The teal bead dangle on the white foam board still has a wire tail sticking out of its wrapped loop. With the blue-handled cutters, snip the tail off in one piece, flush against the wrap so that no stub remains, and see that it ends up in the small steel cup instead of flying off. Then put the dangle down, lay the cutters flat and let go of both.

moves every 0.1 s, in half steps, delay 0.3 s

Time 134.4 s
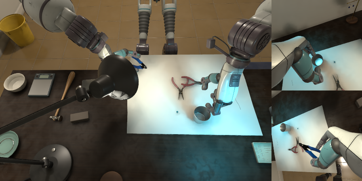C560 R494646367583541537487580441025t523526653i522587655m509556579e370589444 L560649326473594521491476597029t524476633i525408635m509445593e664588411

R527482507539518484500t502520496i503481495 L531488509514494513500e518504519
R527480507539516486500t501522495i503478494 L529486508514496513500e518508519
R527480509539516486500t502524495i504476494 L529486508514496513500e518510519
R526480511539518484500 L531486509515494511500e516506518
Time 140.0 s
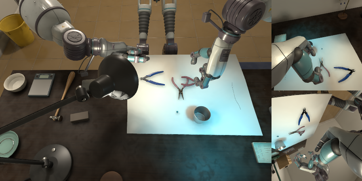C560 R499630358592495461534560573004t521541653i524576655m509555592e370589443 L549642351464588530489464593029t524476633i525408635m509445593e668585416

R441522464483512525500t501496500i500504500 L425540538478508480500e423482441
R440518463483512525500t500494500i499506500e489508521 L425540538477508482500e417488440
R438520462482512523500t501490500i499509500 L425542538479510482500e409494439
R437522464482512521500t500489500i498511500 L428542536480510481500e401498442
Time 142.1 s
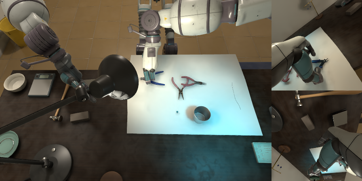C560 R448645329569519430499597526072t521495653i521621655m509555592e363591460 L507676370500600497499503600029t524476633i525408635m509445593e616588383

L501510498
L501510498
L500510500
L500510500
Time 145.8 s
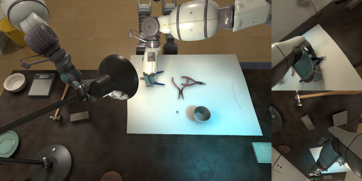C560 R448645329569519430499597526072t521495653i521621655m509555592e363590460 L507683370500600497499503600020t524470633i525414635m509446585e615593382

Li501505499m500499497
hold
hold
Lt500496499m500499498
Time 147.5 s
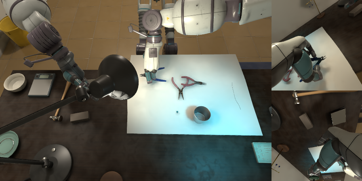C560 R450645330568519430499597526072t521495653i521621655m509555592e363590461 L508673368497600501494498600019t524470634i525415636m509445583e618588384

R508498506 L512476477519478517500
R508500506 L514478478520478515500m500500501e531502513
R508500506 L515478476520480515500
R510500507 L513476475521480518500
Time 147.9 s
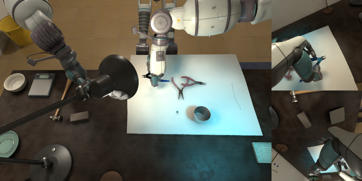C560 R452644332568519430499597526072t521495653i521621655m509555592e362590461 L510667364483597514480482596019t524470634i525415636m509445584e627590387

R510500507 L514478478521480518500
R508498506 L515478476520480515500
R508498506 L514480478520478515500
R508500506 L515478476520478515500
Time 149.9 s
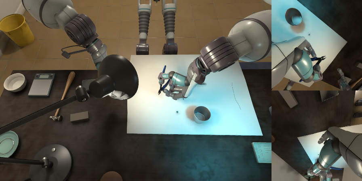C560 R482644339569519430499597526072t521495653i521621655m509555592e368585449 L519651340413541527464409522019t524470633i525415636m509445585e649607398

R548500505 L506498481519480517500
R547500507 L505500483520480515500
R548498505 L506498481520478515500
R548500505e526484465 L504498480519478517500
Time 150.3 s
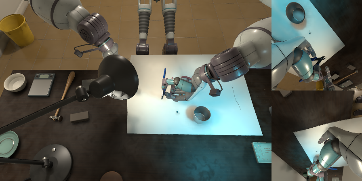C560 R492644340569519430499597526072t521495653i521621655m509555592e372584442 L520650335405526518474403503019t524470633i525415636m509445585e652612400

R548500505 L506500481521480518500
R545498506 L505498483519480517500
R537502505 L504498486514484513500
R524500504 L501500492509488508500
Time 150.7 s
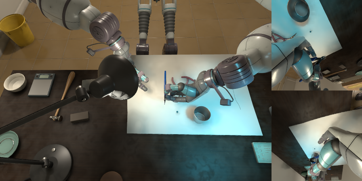C560 R503644341569519430499597526072t521495653i521621655m509555592e377582434 L521650330401512505487402485019t524470633i525415636m509445585e654617403

R512500503 L500500496507494505500e502500501
hold
R500500500
hold
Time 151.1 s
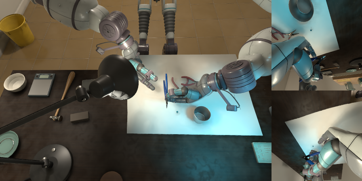C560 R510644342569519430499597526072t521495653i521621655m509555592e381581429 L522649327400504495498403474019t524470633i525415636m509445585e655621404

R502500501t500501500
R508500501 L500500500
R514500502t500504501i500497501m500500499e511488489
R523500503t500502500i500499500m500500501e519488482
R529498504t500503499i500498499
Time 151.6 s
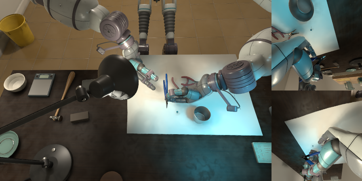C560 R510644342569519430499597526072t521495653i521621655m509555592e381581428 L522649327400503495498404474019t524470633i525415636m509445585e655620404

R529500504i500499499m500500501
R526500505500502500500i500503498
R523500503t500501500i500505498
R519500502i500505498
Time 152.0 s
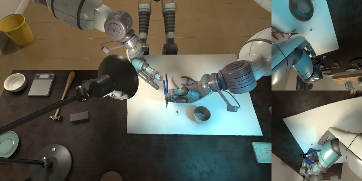C560 R515644343569519430499597526066t521499654i522617656m509554593e384579425 L522649327400503496498403474019t524470633i525415636m509445585e655620404

R513500499t500503501i500507499m500500499
R509500499t500507501i500503499m500500497
Rt500499500i500506498m499500500
Rt500498500i500500499m500500501
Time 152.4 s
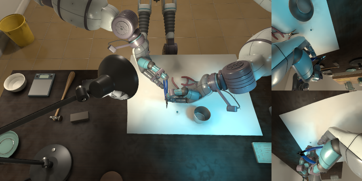C560 R520644343568519429499597526064t521500653i522614657m509554593e387579421 L522649327400503496498404474019t524470633i525415636m509445585e655620404

Ri500500499 L500500500
Ri500497500
Rt500501500i500496500
Rt500505500i499493500
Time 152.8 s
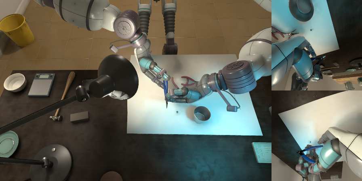C560 R521644343568519429499597526064t521502653i522619655m508554592e388579420 L522649327400503496498404474019t524470633i525415636m509445585e655620404

Rt500509500i499491500
Rt500511500i500490500
Rt500510500i500491500
Rt500510500i500491500
Rt500498500i500502500
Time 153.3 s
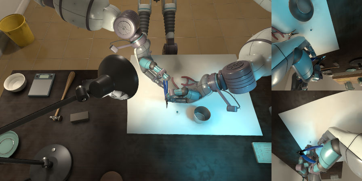C560 R521644343568519429499597526060t521503653i521612655m509555593e388579420 L522649327400503496498404474019t524470633i525415636m509445585e655620404

Rt500499500i500501500m500500497
Ri501502500m500499496 Lt500498500
Rt500504500i500496500
Rm500500496
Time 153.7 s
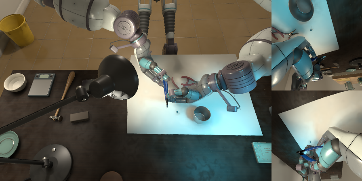C560 R521644343568519429499597526044t521514654i521603655m509555593e388579420 L522649327400503496498404474018t524469633i525416635m509445585e655620404

hold
Rm500501497
Ri501497500
hold
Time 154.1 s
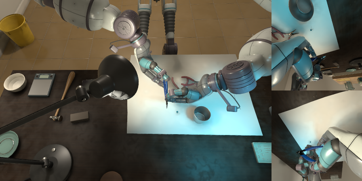C560 R521644343568519429499597526045t521513654i521604655m509554589e388579420 L522649327400503496498404474018t524469633i525415636m509445585e655620404

R500500500500498500500
R498500499500494500500t500503500
R498500499501490498500
R498500499500484496500e488498512
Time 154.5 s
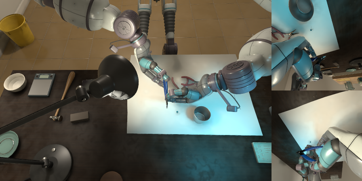C560 R521644343568519429499597526045t521514654i521602655m509555586e388579420 L522649327400503496498404474018t524469633i525416635m509445585e655620404

R496500498501480494500i500497500
R494500498501478494500
R496500498501476494500t500503500
R496502498501476494500
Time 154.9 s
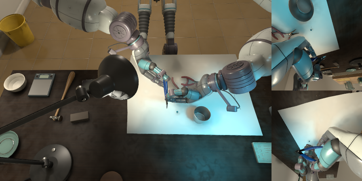C560 R521644343575518436499597526043t522515654i522602655m509555586e387579422 L522649327400503496498404474018t524469633i525416635m509445585e655620404

R497500497501478494500i500497499 Li501503499
R499500497500482496500
R500500500499488497500t500503500
R500500500499494497500t499504499i500497500 Lt500498499
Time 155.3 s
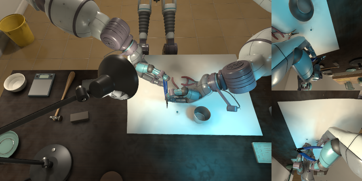C560 R520644343585515450499596526042t522515654i522601655m509555586e384584424 L522649327400503495498404474017t524468633i525416635m509445585e655620404

hold
hold
Rt500503500i500496500
Rt500504500m500500499 Lt500499500
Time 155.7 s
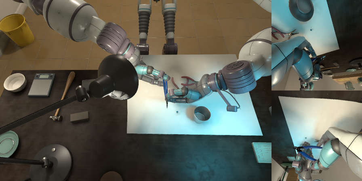C560 R521644343589513456499597526041t522516654i522600654m509555586e383589424 L522649327400503496498404474017t524468633i526417635m509445585e655621404

Ri500495500 Li500501500
Rt500505500m500500498 Lt500501500i500499500
Ri500495500
Rt500505500 Lt500502500i500498500
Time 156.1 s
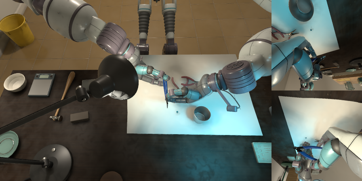C560 R521644343589512456499597526038t521518653i521598654m509555586e383589424 L522649327400504496498404474016t524468633i526417635m509445585e655620404

Ri501495500m500500499 Lt500502500i500498500
Rt500505500 Lt500505500i499495500m500500504
Ri501495499 Lt500506500i499493500m500501506
Lm500500506
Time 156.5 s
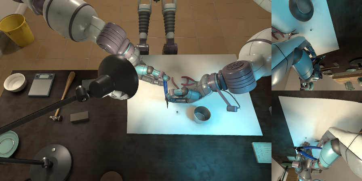C560 R520644343589512456499597526035t521520653i521596655m509555584e383589424 L522649327400503496498404474018t524469633i526416635m509445585e655620404

Li499497500m500500504
hold
Lm500500502
hold
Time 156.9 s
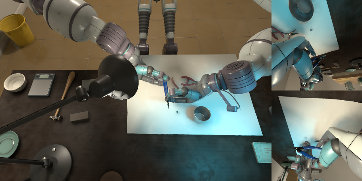C560 R520644343589512456499597526033t522522654i522595654m509555583e383589424 L522649327400503496498404474026t524475633i525409635m509446590e655621404

hold
Rt500504499i500496500 L515500500
L532498503t500501500i500499500
L549498503
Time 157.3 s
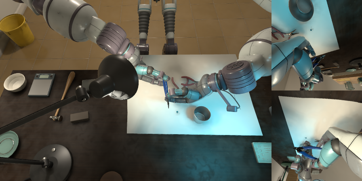C560 R520644343589512456499597526032t522522654i522594654m509555583e383589424 L522649327400503496498404474028t524475633i525409635m509446593e655621404

R499500502 L556498502498500499500
R499504508506502501500 L552498501494502498500
R497508518513506499500e498488504 L542498503492508494500t500499500i500501500
R497512527522508501500 L529500504486514487500e507478503
